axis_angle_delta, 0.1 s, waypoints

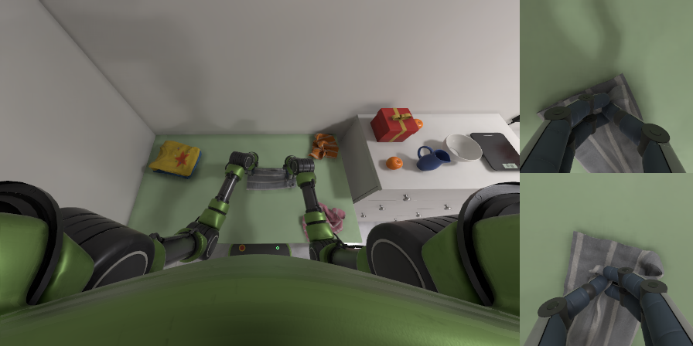R 502 -157 815, 0 1 -100, -95 -31 -1, 0, tips 0 -7 145, 12 5 147, -12 4 146. L 523 46 814, 0 0 -100, 84 -54 0, 0, tips 0 3 145, 12 -5 147, -12 -1 146. Base. Head 0 64. Camera 95 0 1683, 43 0 -90, 0 -100 0

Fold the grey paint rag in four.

right position: 0.4 0.0 -0.6; rotation: -0.18 -0.41 0.90 0.5; thumb: 0.0 2.0 -1.0; index: 0.0 -1.7 -0.8; middle: 0.0 -1.4 -0.7
left position: 0.2 0.1 -0.6; rotation: 0.13 -0.59 -0.79 0.4; thumb: 0.0 -1.9 -1.1; index: 0.0 1.5 -0.7; middle: 0.0 1.3 -0.7
base: 0.0 0.0 0.0
head: 0.8 -0.3
